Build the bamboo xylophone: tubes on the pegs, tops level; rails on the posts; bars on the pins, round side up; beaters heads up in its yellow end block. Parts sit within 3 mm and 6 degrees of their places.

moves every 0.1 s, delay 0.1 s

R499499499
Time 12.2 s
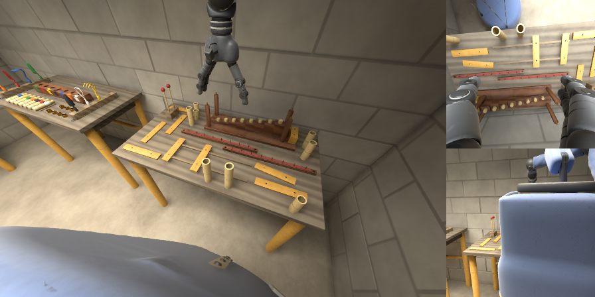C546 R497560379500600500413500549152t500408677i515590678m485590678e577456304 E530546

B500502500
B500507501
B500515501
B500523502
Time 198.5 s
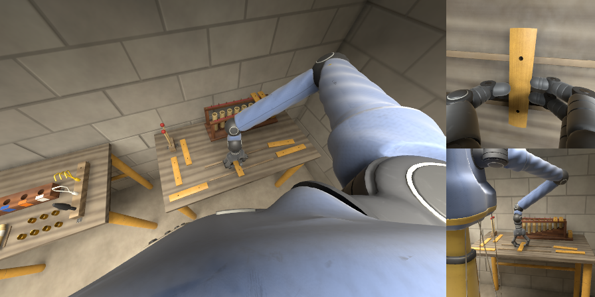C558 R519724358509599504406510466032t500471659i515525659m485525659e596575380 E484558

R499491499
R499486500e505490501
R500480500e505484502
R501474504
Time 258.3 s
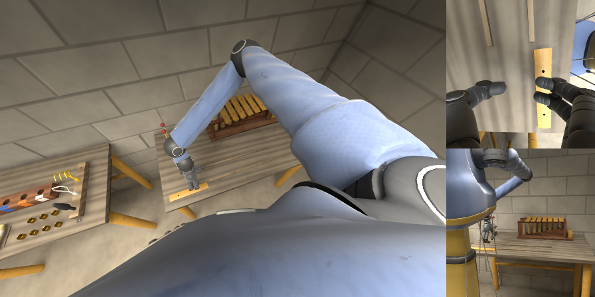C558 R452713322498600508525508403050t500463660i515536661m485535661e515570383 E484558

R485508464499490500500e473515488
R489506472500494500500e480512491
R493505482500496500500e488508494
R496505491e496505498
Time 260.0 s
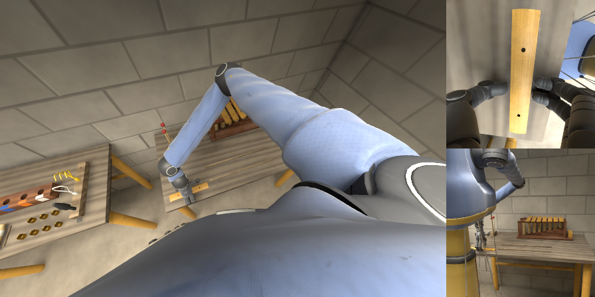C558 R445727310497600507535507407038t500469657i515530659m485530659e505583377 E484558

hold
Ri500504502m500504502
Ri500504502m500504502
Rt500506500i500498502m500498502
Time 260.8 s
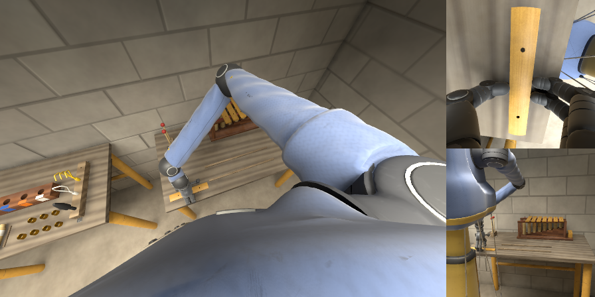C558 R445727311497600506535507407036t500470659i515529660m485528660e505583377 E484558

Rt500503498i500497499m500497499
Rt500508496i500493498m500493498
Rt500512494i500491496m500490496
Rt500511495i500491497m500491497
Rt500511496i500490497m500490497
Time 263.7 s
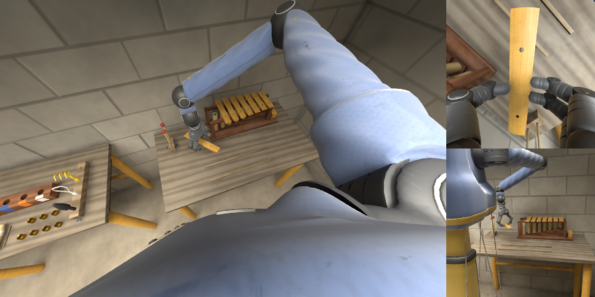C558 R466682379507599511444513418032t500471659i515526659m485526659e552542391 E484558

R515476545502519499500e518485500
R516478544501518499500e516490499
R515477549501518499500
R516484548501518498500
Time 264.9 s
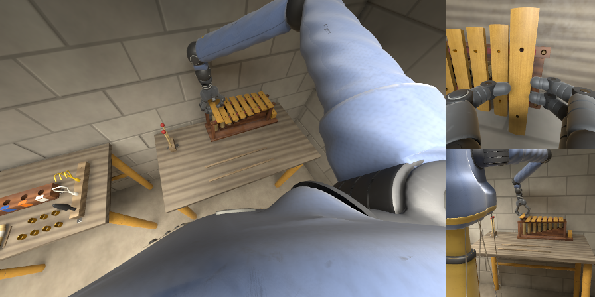C558 R484669430516599506407517466032t500471659i515526659m485526659e558532390 E484558

R499504498
R498502498
R498501498501500500500
hold
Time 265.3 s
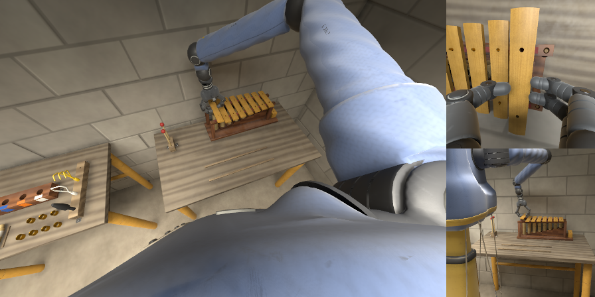C558 R483671430516599506407517466032t500471659i515526659m485526659e558533390 E484558

hold
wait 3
R499497499
hold
hold
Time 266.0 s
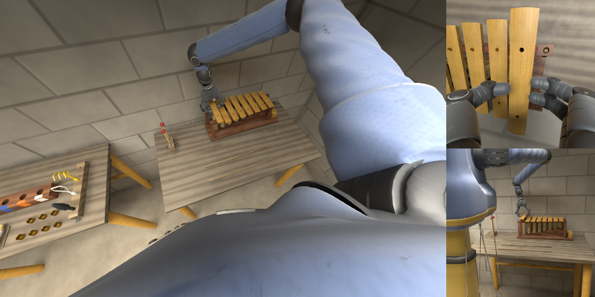C558 R483671430516599506407517466032t500471659i515526659m485526659e558533390 E484558

R499499498t500512493i500493498m500493498
hold
hold
R498501498
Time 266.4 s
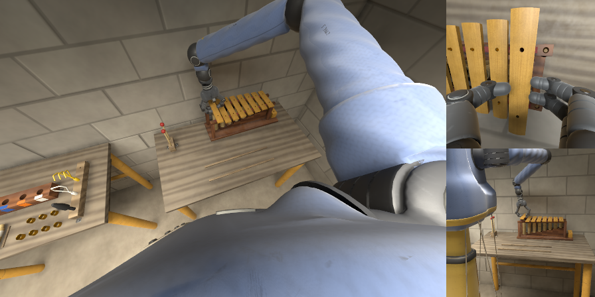C558 R483671430516599506407517466032t500471659i515526659m485526659e558533390 E484558

R497503497
R498505497
R499505499
R499508499
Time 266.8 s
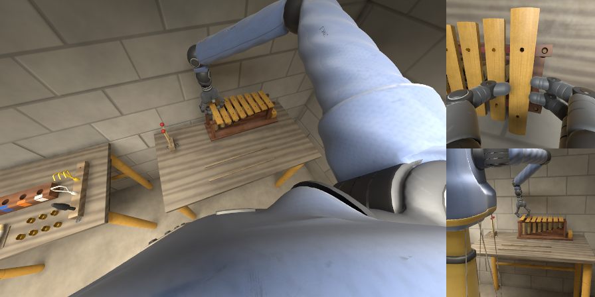C558 R483673430516599506407517466032t500471659i515526659m485526659e557535390 E484558

R499510499
R500509498
R500505498
R499501498
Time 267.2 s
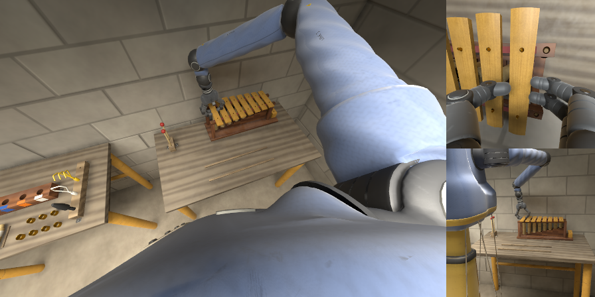C558 R483678430516599506407517466032t500471659i515526659m485526659e556537390 E484558

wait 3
R500500499t500506497i500496499m500496499
Rt500501500i500499500m500499500
Rt500498500i500501500m500501500
Rt500497500i500503500m500503500
Rt500496500i500505500m500505500
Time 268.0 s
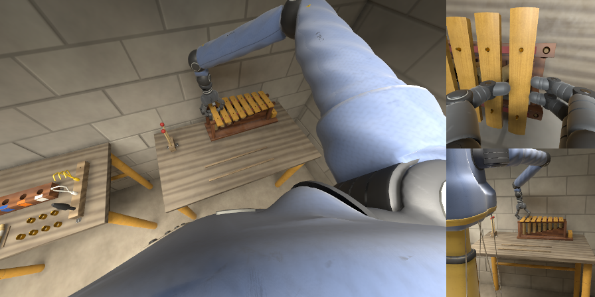C558 R483678430516599506407517466035t500469659i515527659m485527659e556538390 E484558

Rt500495500i500505500m500505500
hold
Rt500496501i500502501
hold
Rt500497501
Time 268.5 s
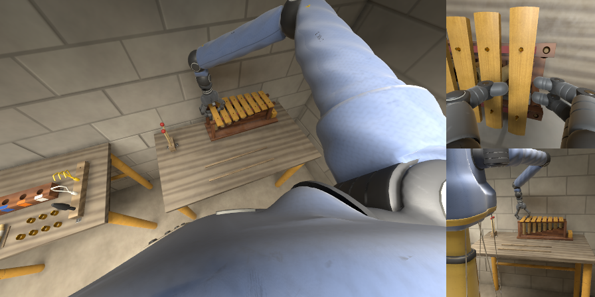C558 R483678430516599506407517466044t500466658i515532660m485532660e556538390 E484558

hold
Rm500501501
hold
Rt500498502
hold
R499496498t500502501i500499500m500499500
R499490498t500506499i500496499m500496499
R492487495t500510496i500492497m500492497
R480488488t500512496i500491497m500491497
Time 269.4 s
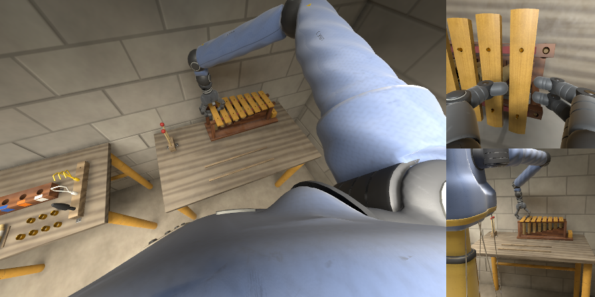C558 R482675430516599506407517466039t500469658i515530660m485531660e556536390 E484558

R468488481500499500500t500498501i500501501m500501501e477496500
R460486478499498501500m500503502e473496500
R455484475499497502500e473496499
R455484474499497503500e476498499
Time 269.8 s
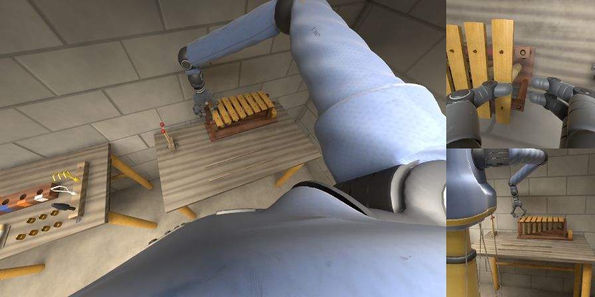C558 R469671422514599506408515464035t500470658i515529660m485528660e546534390 E484558

R456487472498497503500e474499498
R455487472498497504500
R455491470498496504500
R453491470499496504500
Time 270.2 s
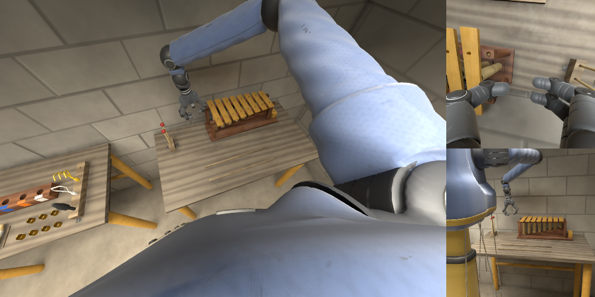C558 R449665411509599504409510460038t500469658i515530660m485529660e536532389 E484558

R453494471498496503500e469505496
R453496472498496503500e468504495
R453497473498496504500e468505494
R455498473498496504500
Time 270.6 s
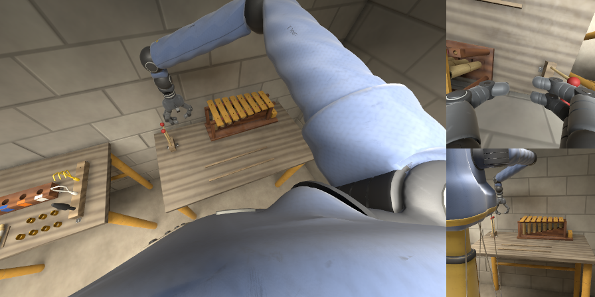C558 R430663399504600502411505454038t500469658i515530660m485529660e523533387 E484558

R459498475499497503500
R464498479499498502500
R471500483499498502500
R481502488
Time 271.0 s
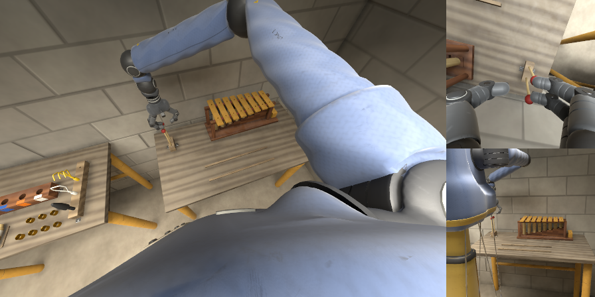C558 R413662390501600500413501450038t500469658i515530660m485529660e512536384 E484558

R490503493
R496505497
R499505498
R500503498
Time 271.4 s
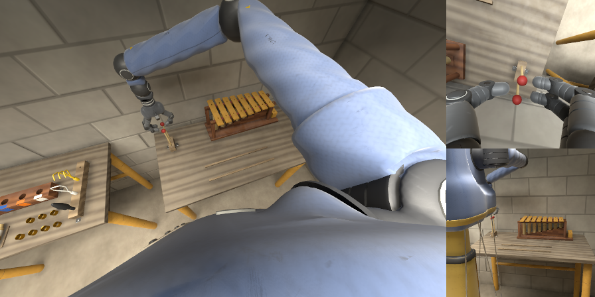C558 R409665387500600500414500450038t500469658i515530660m485529660e510538384 E484558

R500501499
R499500499
hold
R499499498
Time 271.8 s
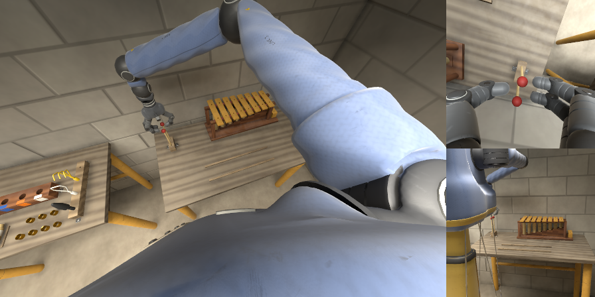C558 R409665387500600500414500450038t500469658i515530660m485529660e509538384 E484558

hold
hold
R498503500t500502500
R496507502i500498500m500499500
R497511501e493507498
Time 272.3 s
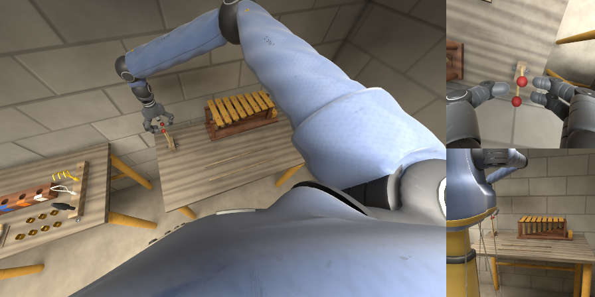C558 R408667388500600500414500450036t500470658i515530660m485529660e509539384 E484558

R498513500
R499514499
R500514498
R500511499
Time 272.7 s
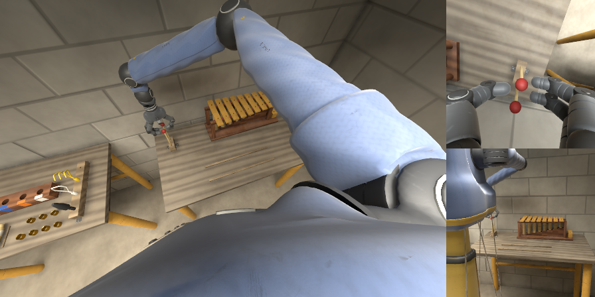C558 R408674388500600500414500450035t500471658i515528660m485528660e507543383 E484558

R500508499
hold
hold
hold
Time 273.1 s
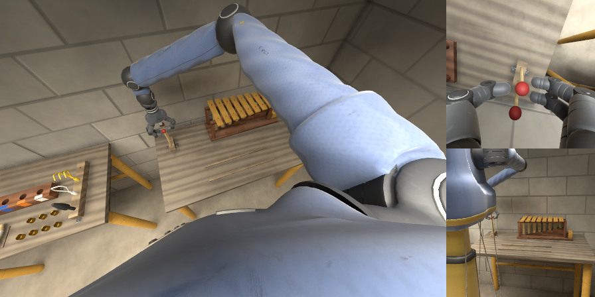C558 R408676388500600500414500450035t500471658i515528660m485528660e507545383 E484558

Rt500504500i500495500m500495500
hold
Ri500495500m500495500
Rt500503500i500495500m500495500
Ri500495500m500495500
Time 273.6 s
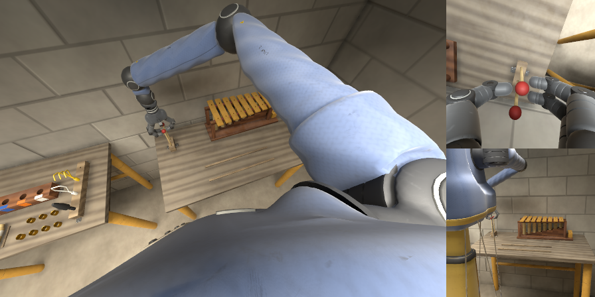C558 R408676388500600500414500450026t500474658i515523660m485523660e507545383 E484558

Rt500503500i500495500m500495500
Rt500503500i500495500m500495500
Rt500504500i500495500m500495500
Rt500501500i500495500m500495500
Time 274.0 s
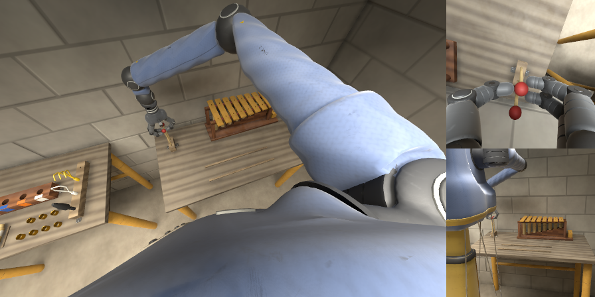C558 R408676388500600500414500450017t500477659i515517660m485518660e507545383 E484558

Ri500499499m500499499
Rt500504497i500498498m500498498
R499500498t500507496i500496497m500496497
Rt500508496i500495497m500495497
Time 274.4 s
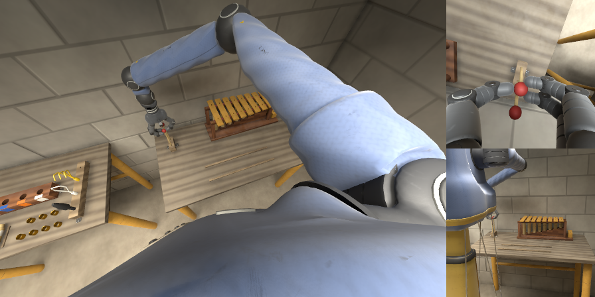C558 R408676388500600500414500450015t500478658i515515659m485516660e507545383 E484558

Rt500508497i500494498m500493498
hold
hold
Rm500493497
R500495499
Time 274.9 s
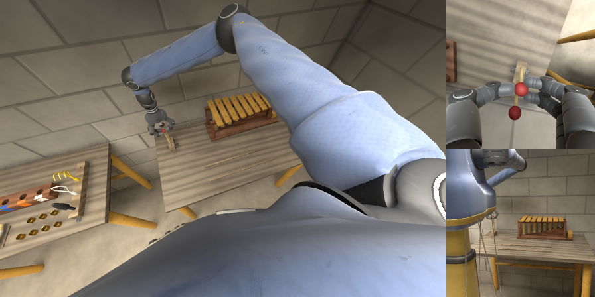C558 R408676388500600500414500450013t500479658i515515660m485516660e507545383 E484558

R500487499
R499475499
R499465498e502480500
R501462498e503476500
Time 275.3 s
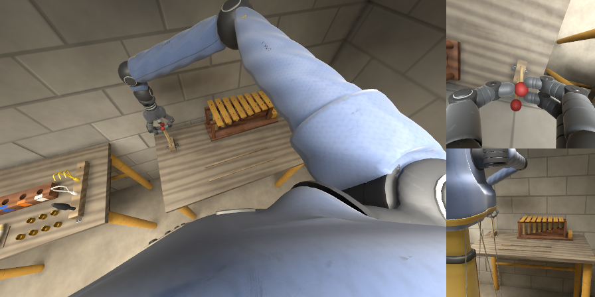C558 R408667388500600500414500450013t500479658i515515660m485516660e509539383 E484558

R504464501
R512467505
R524469510
R534469516e529469504
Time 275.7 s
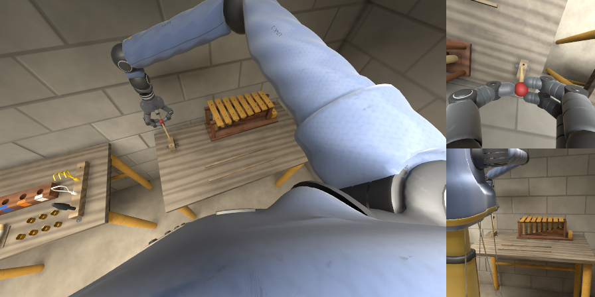C558 R414653391500600500414500450013t500479658i515515660m485516660e517529385 E484558

R541471520e533461502
R544472521e539470503
R545475520e542483504
R546476522e541483502
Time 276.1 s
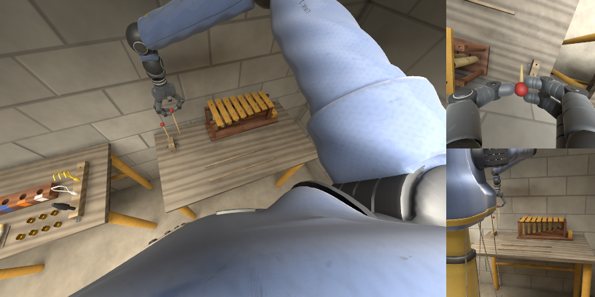C558 R432642400499600500414500450013t500479658i515515660m485516660e533516386 E484558

R546476522
R545475522
R545476521
R546476522e538486496
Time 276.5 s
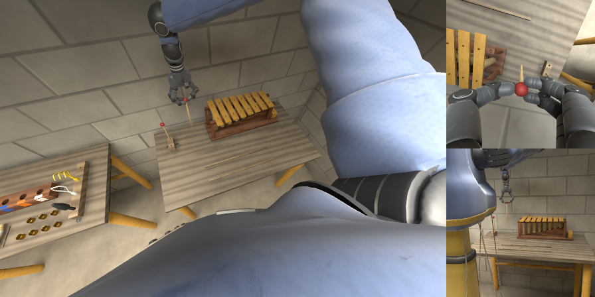C558 R452632410499600500414499450013t500479658i515515660m485516660e553509386 E484558

R545477522e536486495
R545478522e536488494
R547481523
R548483524
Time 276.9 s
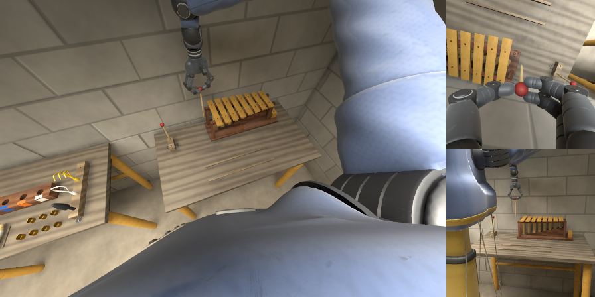C558 R472623420499600500414499450013t500479658i515515660m485516660e570503383 E484558

R548485523
R549488524e531494492
R549490524
R549490524
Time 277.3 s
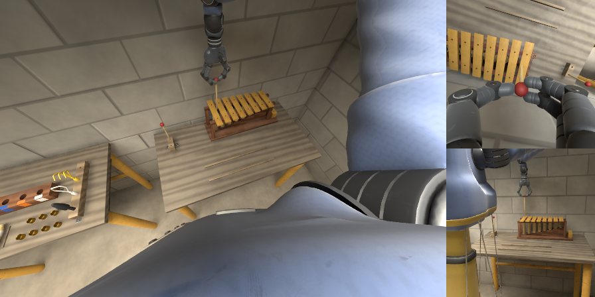C558 R493618431499600500414499450013t500479658i515515660m485516660e585500379 E484558

R549491523
R549492523e525500492
R549494523e522501493
R549494523e521501493
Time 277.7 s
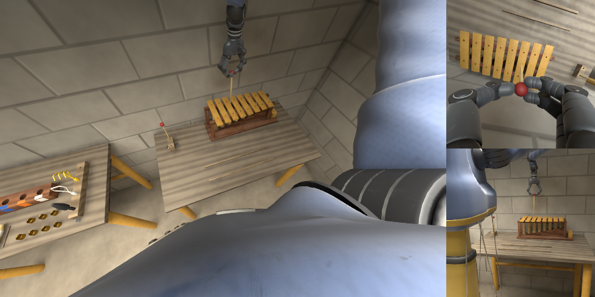C558 R515615442499600500414499450013t500479658i515515660m485516660e597500375 E484558

R550495523e519503494
R550496523e517503494
R550497523
R549497523
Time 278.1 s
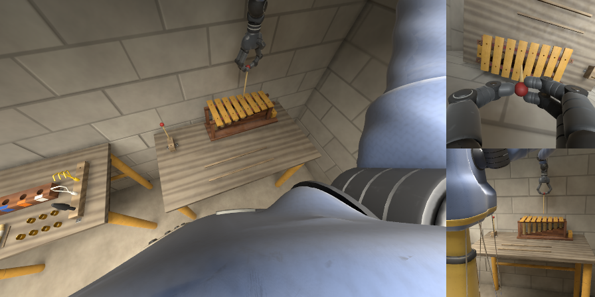C558 R537614453499600500414499450013t500479658i515515660m485516660e606500371 E484558

R550498523
R549499522e508505498
R550500522e506505499
R550502522e506513501
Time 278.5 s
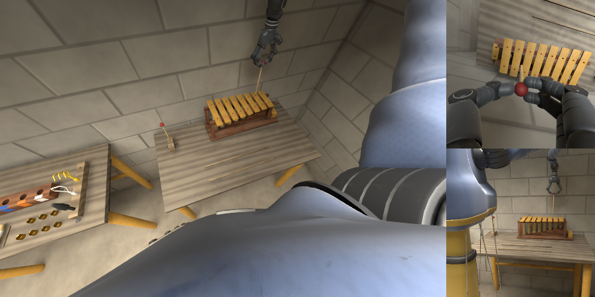C558 R559615463499600500414499450013t500479658i515515660m485516660e611502369 E484558

R550506521
R549511520
R546515519
R539521516
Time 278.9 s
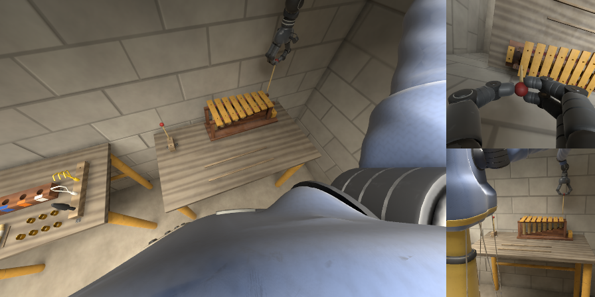C558 R580620473499600499414499450013t500479658i515515660m485516660e613508370 E484558

R531526512
R522534509m500492496
R515542505
R508546503
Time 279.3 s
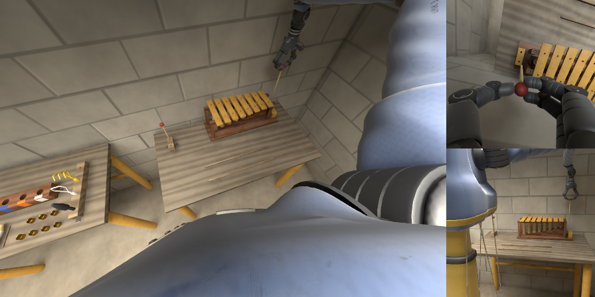C558 R591635478499600499414499450013t500479658i515515660m485516660e613518373 E484558

R503544500e495536509
R500538499e497537507
R500529498
R499521497
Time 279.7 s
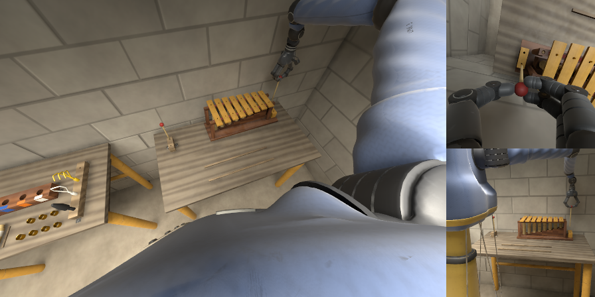C558 R593652478500600499414500450013t500479658i515515660m485516660e613530375 E484558

R498511498
R498505498
R499502498
hold
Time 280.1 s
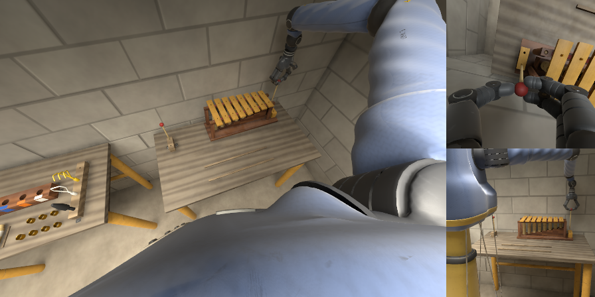C558 R592656478500600500414500450013t500479658i515515660m485516660e613532375 E484558

hold
hold
hold
R498501497502500499500
R497504495503500498500
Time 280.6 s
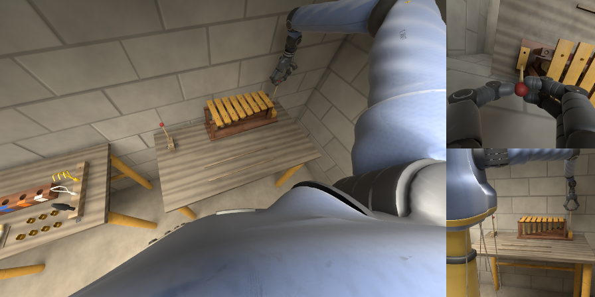C558 R592657478500600501414501450013t500479658i515515660m485516660e614532374 E484558

R498503495
hold
hold
hold
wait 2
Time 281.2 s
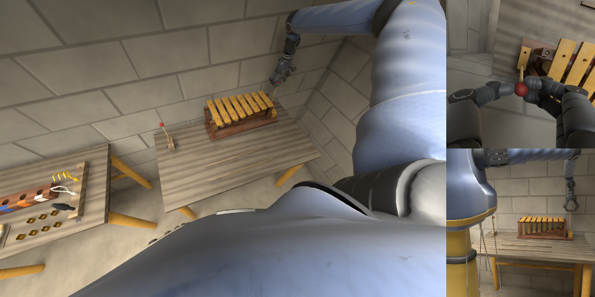C558 R592658477501600503414503450013t500479658i515515660m485516660e615533374 E484558

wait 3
R500499497
R500501495
R500501496
R499501498
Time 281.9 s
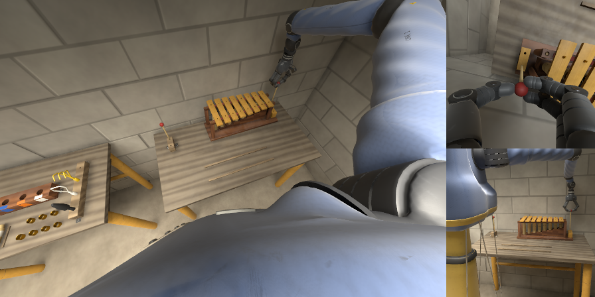C558 R592659477501600503414503450013t500479658i515515660m485516660e616533373 E484558

R499502498
R499504498
R499503498
R499501498
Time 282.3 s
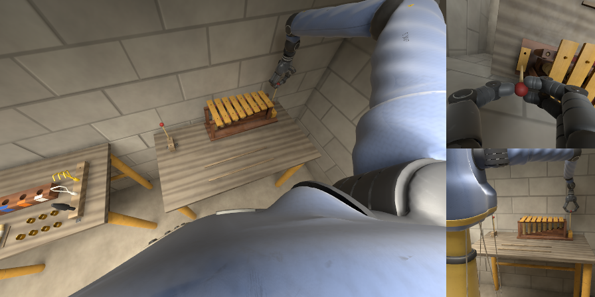C558 R592661477501600503414503450013t500479658i515515660m485516660e616534374 E484558

hold
hold
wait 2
R499503499
R498509499500500501500t500505498i500497499m500494496
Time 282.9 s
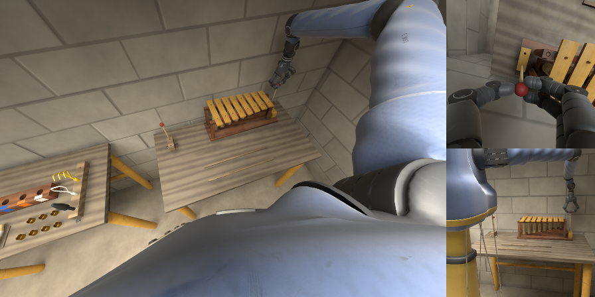C558 R592661477501600503414503450013t500479658i515515660m485516660e615535374 E484558

R498514499t500504498e494521505
R498515499t500504499i500498500m500495497e494522505
R499514498t500503499e492519504
R498510498m500496498
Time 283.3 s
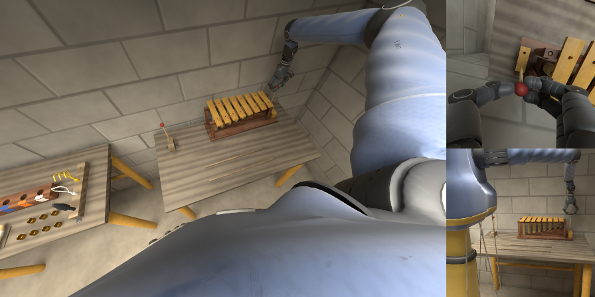C558 R592669477501600502414502450014t500479659i515515660m485515659e615541375 E484558

R498505498500500501500i500498499
R499503498
hold
Rt500503499m500497498
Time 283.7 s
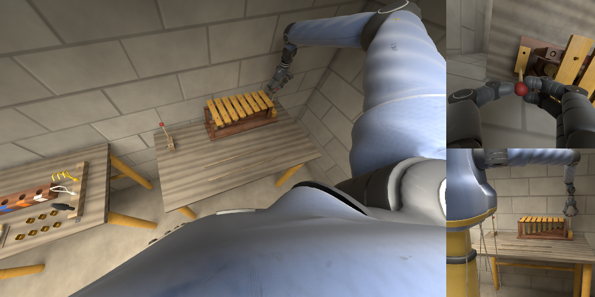C558 R591671477500600502414501450014t500478659i515515660m485515659e615542375 E484558

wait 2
Rt500501500i500499500m500498500
Rt500500501i500500501m500499500
Rt500498500i500502500m500501500
Rt500497500i500503500m500503500
